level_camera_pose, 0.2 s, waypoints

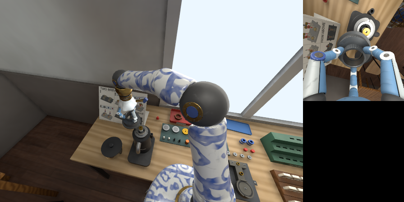R -119 512 384, 0 100 2, -38 2 -93, 53, tips 0 -34 146, 30 17 146, -29 17 146. Base. Camera 845, 0 71 70, 100 0 0
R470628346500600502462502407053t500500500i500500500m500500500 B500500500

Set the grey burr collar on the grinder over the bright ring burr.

R480627340500600501477501403038t500521492i474483487m526485488
